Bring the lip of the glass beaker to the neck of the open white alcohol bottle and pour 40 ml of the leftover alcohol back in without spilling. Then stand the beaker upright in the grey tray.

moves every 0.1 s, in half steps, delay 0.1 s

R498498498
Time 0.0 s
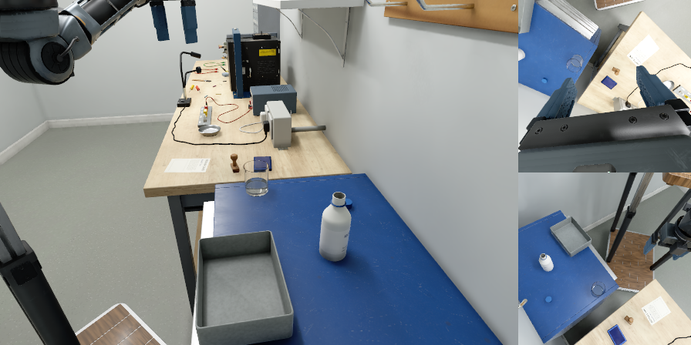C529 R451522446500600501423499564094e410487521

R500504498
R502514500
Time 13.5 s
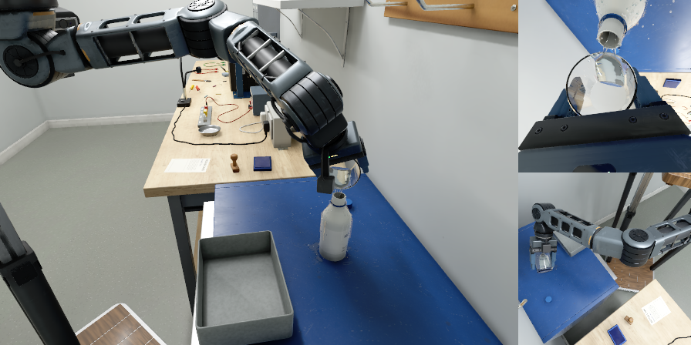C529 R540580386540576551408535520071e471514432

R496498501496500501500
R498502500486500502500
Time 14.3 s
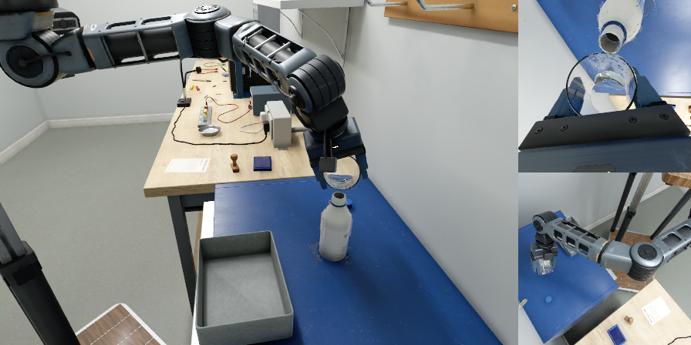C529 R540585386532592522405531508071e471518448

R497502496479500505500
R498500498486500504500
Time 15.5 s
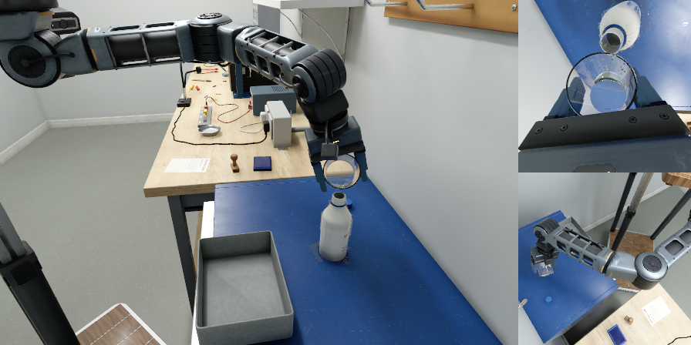C529 R540586386529595511404529504071e471521452

hold
hold
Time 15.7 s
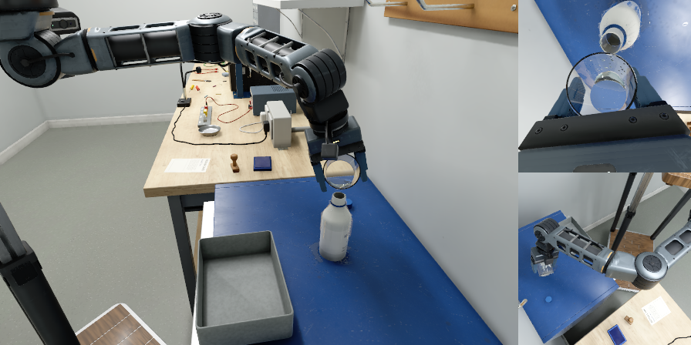C529 R540586386529595511404529504071e471521452

hold
hold
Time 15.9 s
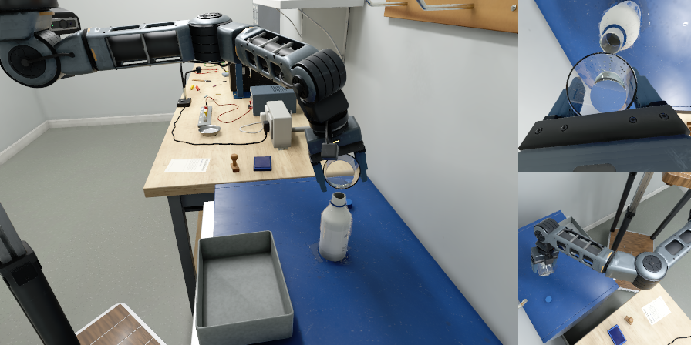C529 R540586386529595511404529504071e471521452

hold
hold
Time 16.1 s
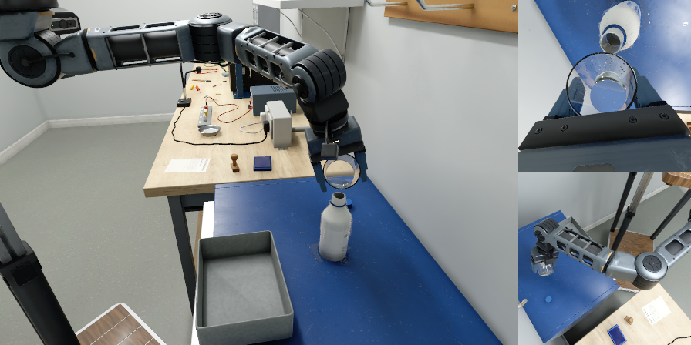C529 R540586386529595511404529504071e471521452

hold
hold
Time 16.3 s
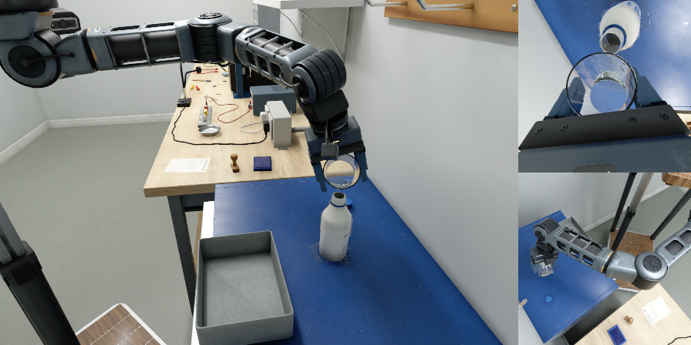C529 R540586386529595511404529504071e471521452

hold
hold
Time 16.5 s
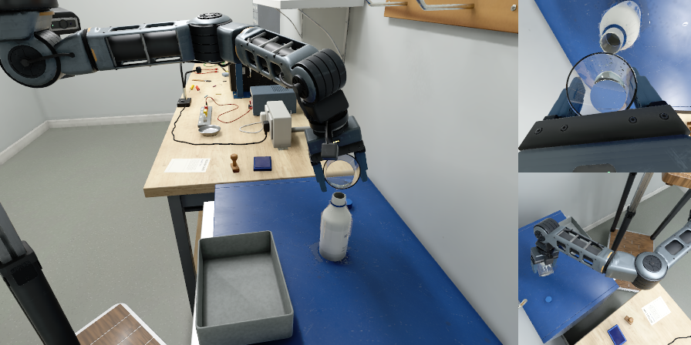C529 R540586386529595511404529504071e471521452

hold
hold
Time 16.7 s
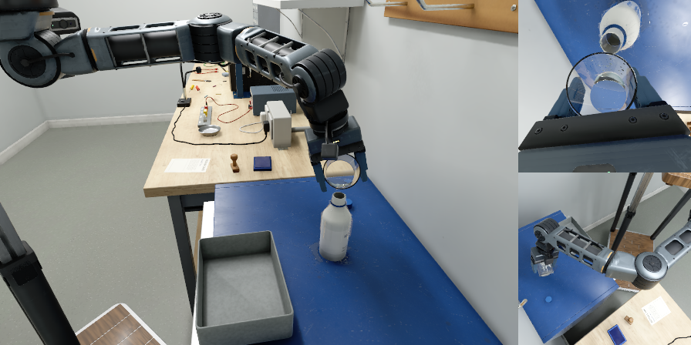C529 R540586386529595511404529504071e471521452

hold
hold
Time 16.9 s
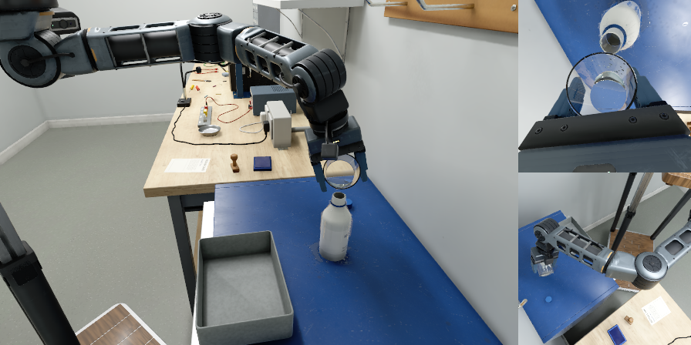C529 R540586386529595511404529504071e471521452

R497490505
R496482511498500500500
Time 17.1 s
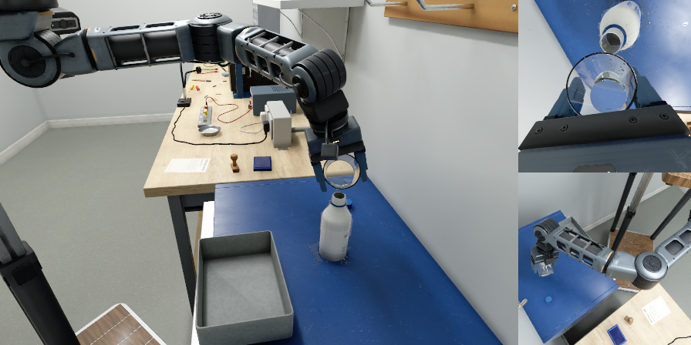C529 R540586386529595511404529504071e471520453

R491470518494500501500e493484532
R487462520488500502500e490480542
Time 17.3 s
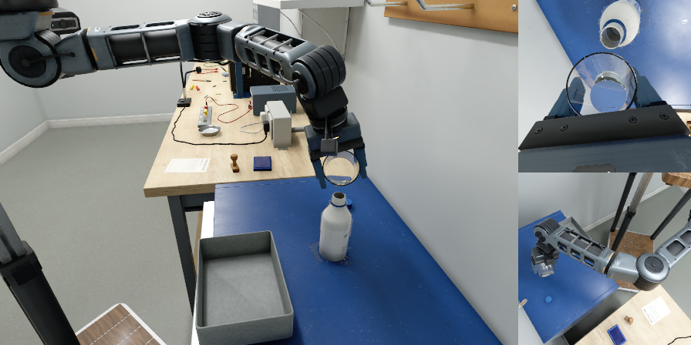C529 R539583388529595509404529504071e470519456

R478462514479500505500
R468472503471502509500
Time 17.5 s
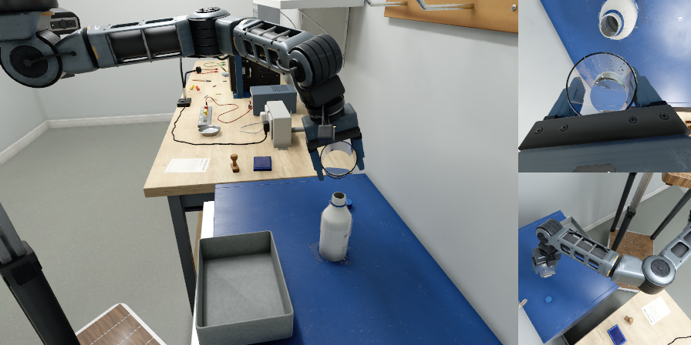C529 R538580389527596503404527502071e469518461

R457478487467504509500
R449484472465504510500
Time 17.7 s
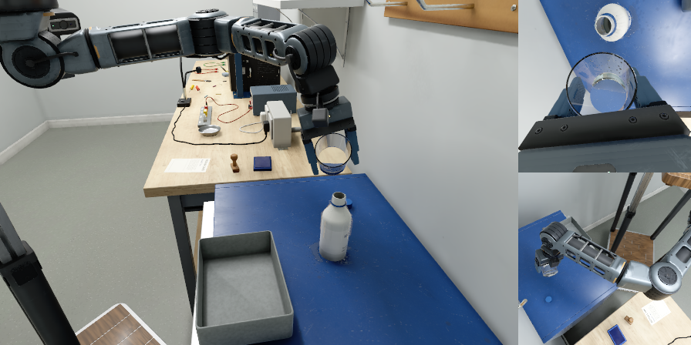C529 R534578388524597491403524500071e467520467

R441490459465504510500e485534547
R437496449463504510500e488538538
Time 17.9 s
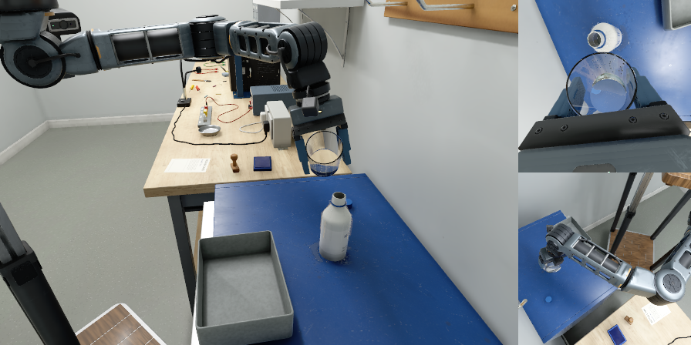C529 R528577384521595478402521498071e466524472

R431502436463504510500
R426508431463506512500
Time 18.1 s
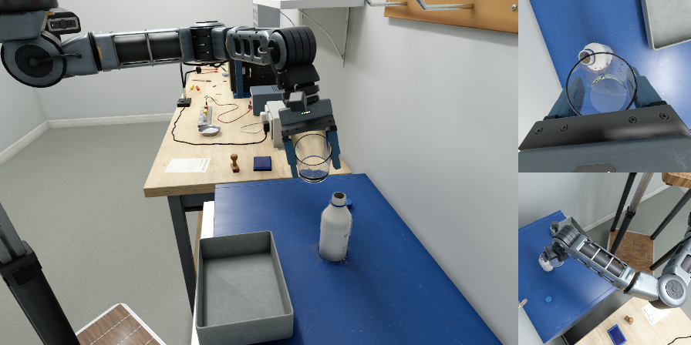C529 R521577378517592465402517497071e465528475

R425514423465506512500e491568509
R427518421465504512500e490570504
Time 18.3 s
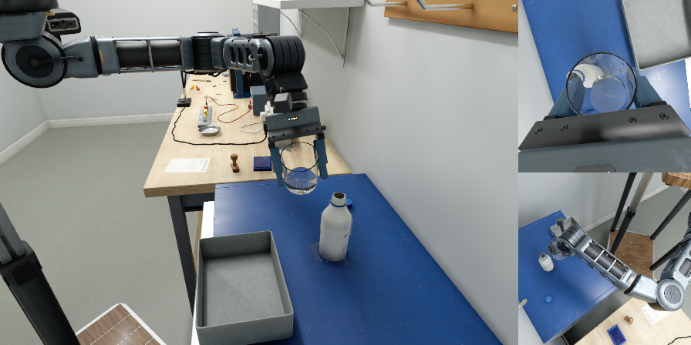C529 R513579370512588453401512497071e464536476

R428522418463504512500e489580496
R431528422463506512500e487584492
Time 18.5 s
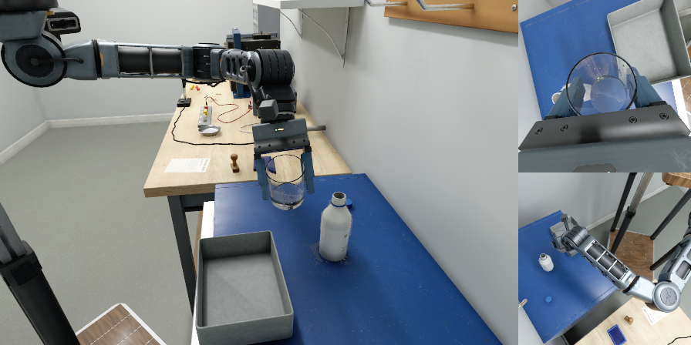C529 R506581361508581442400508497071e463543476

R433534422467506511500e485586484
R435540421471506511500e484584476
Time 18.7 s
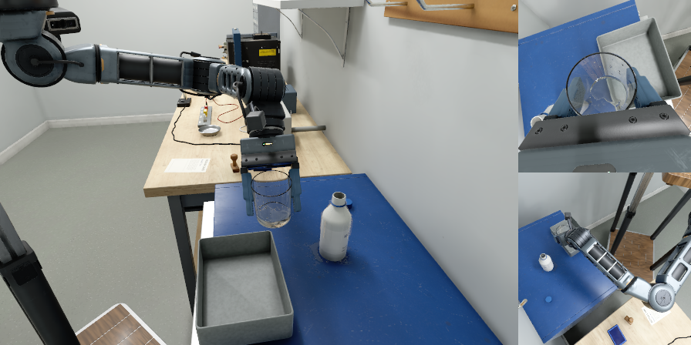C529 R499585353503574433400503499071e461552475

R439552425481504507500e487572470
R447564434490504502500e491558467
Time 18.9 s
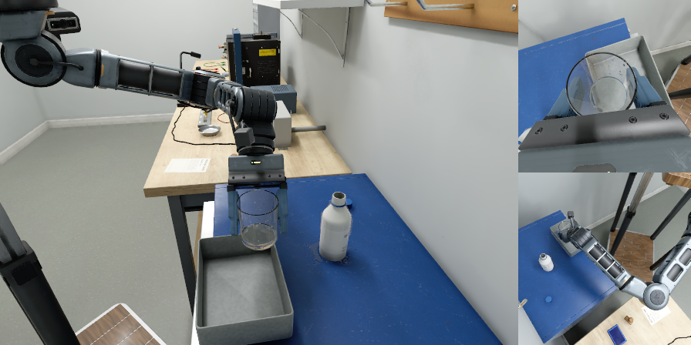C529 R493590345500568427400500500071e460560471

R460572452496502501500e489550471
R477574471e487544480
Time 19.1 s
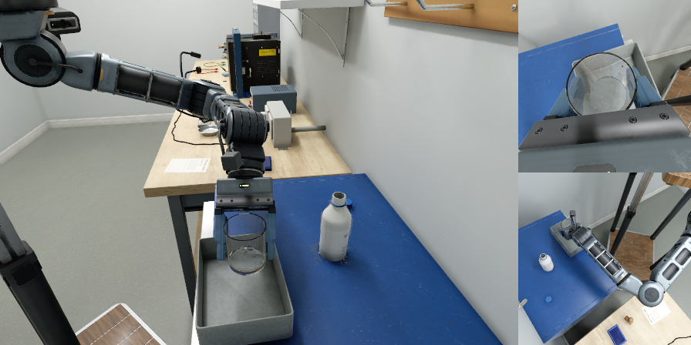C529 R488598339499567426400500501071e459566468

R488564486500500500500e488534488
R493552495
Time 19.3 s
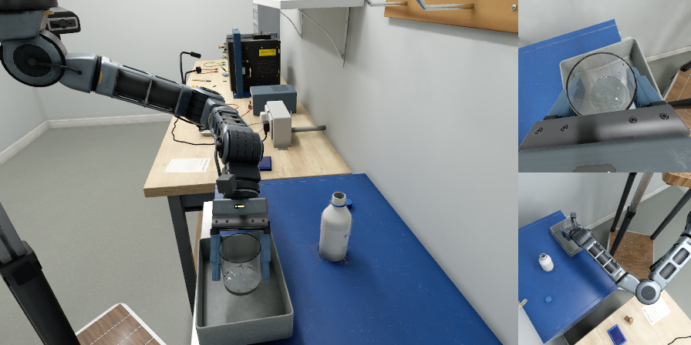C529 R487606338499567425400500501071e458569466

R498536498
R498526500
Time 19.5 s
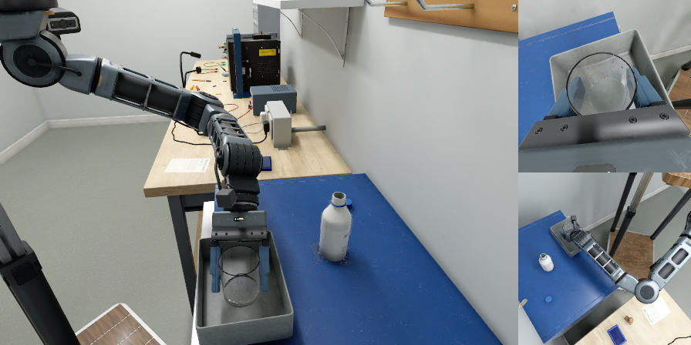C529 R487610337499567425400500501071e457572466

R498518500
R498510500
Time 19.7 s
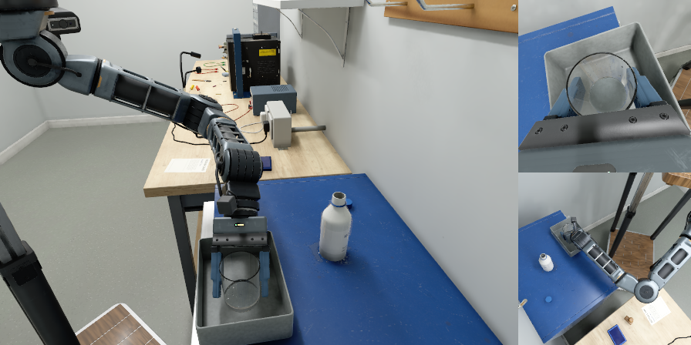C529 R487613337499567426400500501071e456574465

R498502500
hold
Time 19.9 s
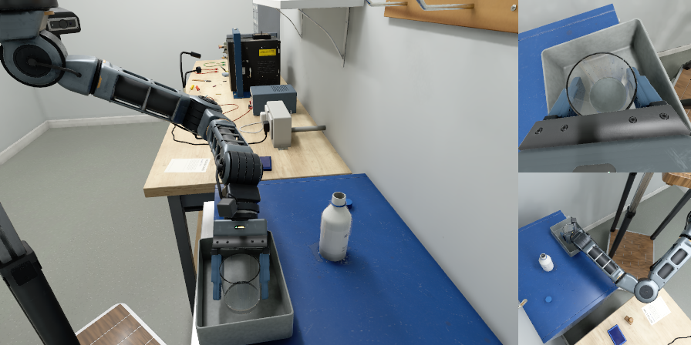C529 R487613337499567426400500501071e456574465

hold
R498496500
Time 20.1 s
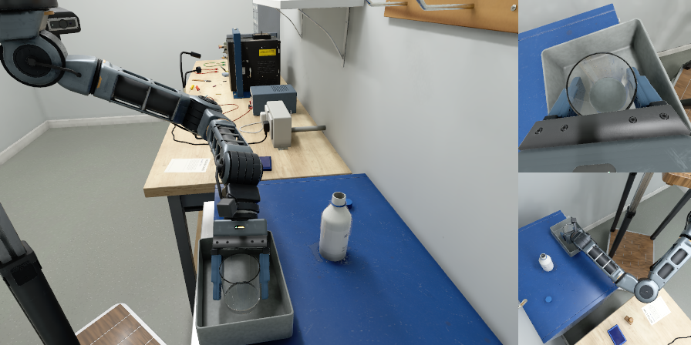C529 R487613337499567426400500501071e456574465

hold
hold
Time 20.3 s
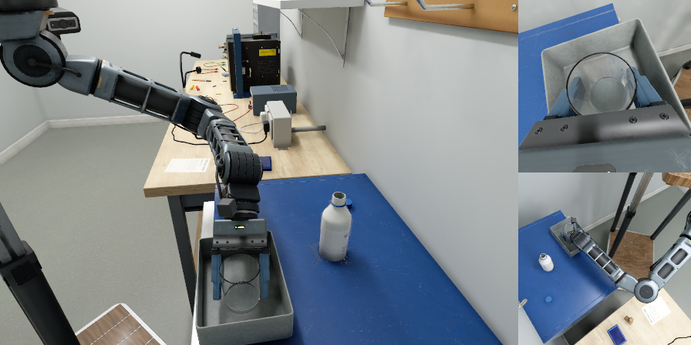C529 R487613337499567426400500501071e456574465

hold
R498498498500500500514
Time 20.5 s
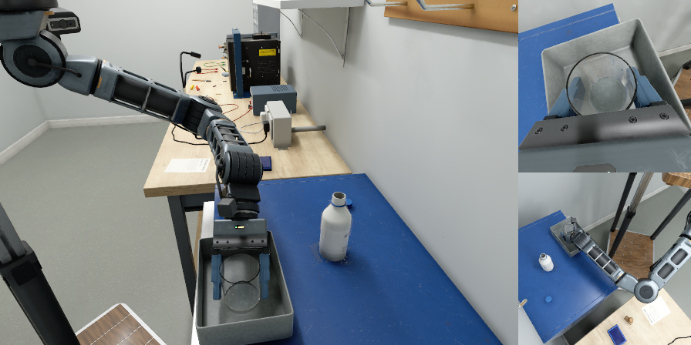C529 R487613337499567426400500501071e456574465

hold
hold
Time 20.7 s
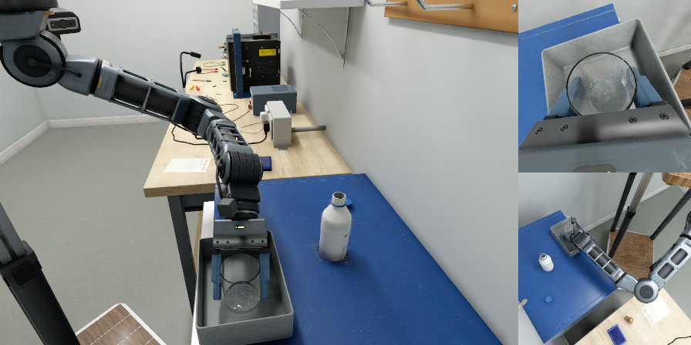C529 R487613337499567426400500501071e456574465

hold
hold
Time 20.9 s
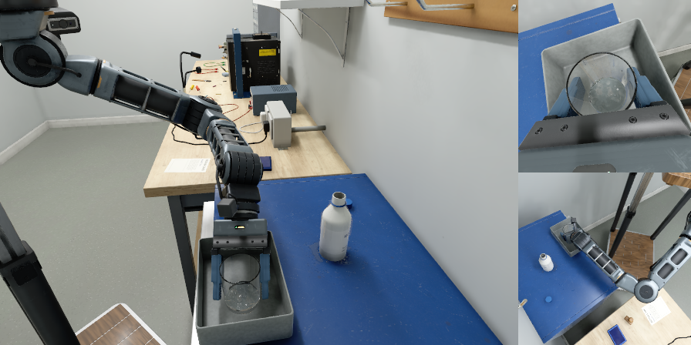C529 R487613337499567426400500501081e456574465

hold
R498496500
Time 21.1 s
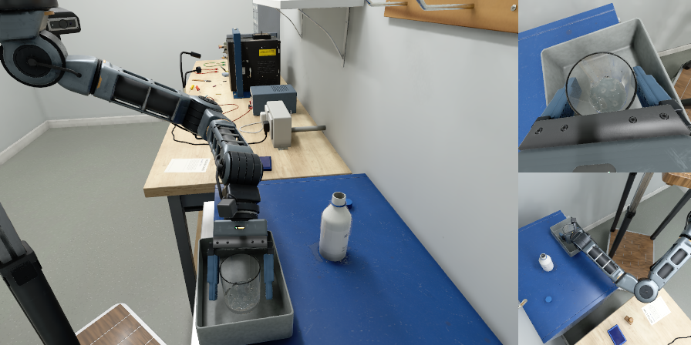C529 R487613337499567426400500501085e456574465

R499492504
R497486509
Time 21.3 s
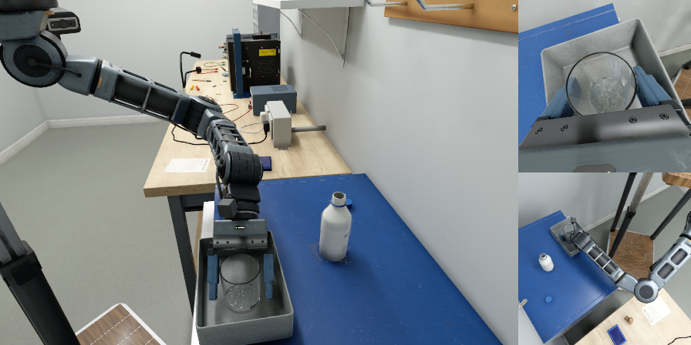C529 R487613338499567426400500501085e456574466

R499472518
R498454529500500500509
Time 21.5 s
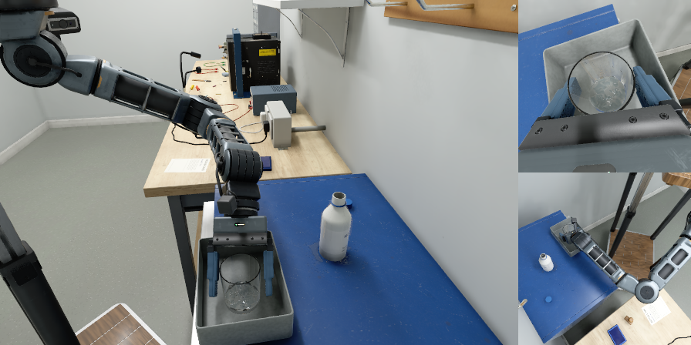C529 R487611339499567426400500501085e456573467

R498432537e504466538
R499416543e505456542
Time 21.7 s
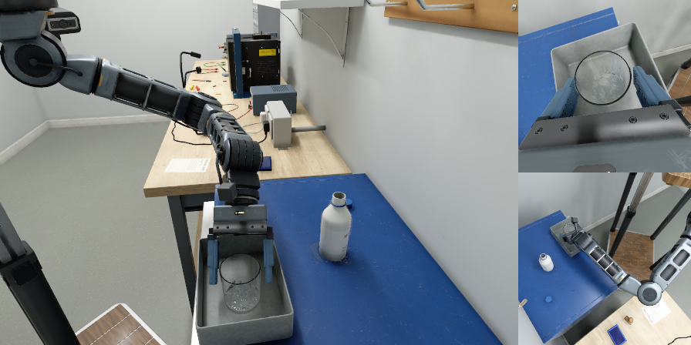C529 R487604343499567426400500501085e456570471

R499406543e506450540
R498404537e506450538
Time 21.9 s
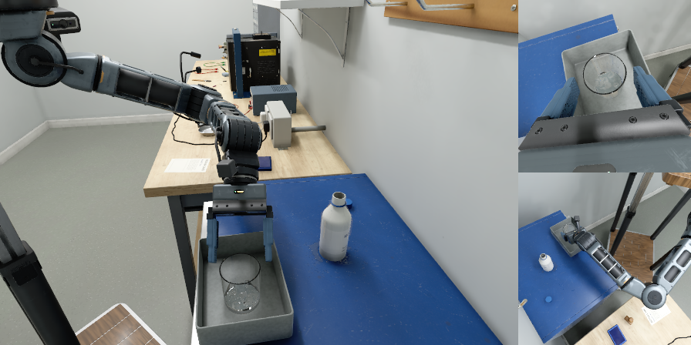C529 R487595348499567426400500501094e456565476

R496412527
R497426519
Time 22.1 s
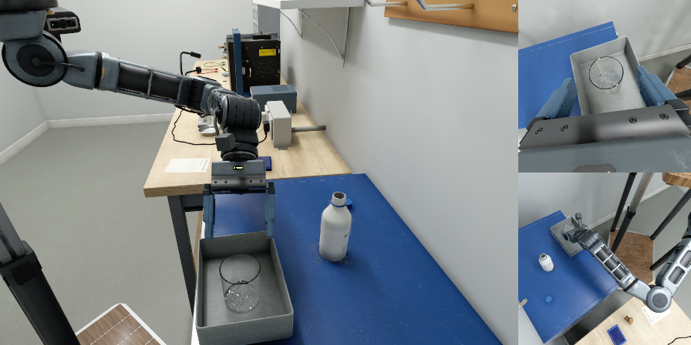C529 R487585351499567426400500501094e457560479

R498448511
R497466507
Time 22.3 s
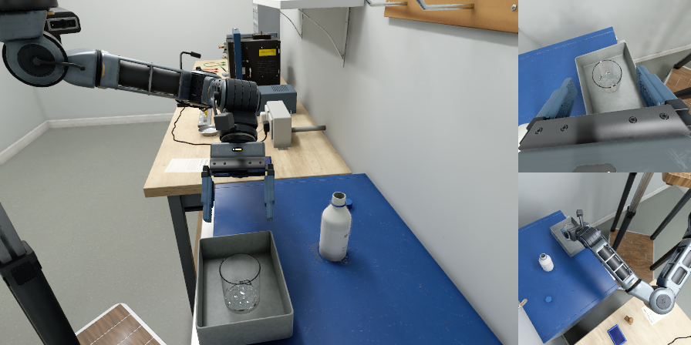C529 R487580353499567426400500501094e458557479

R498482502
hold
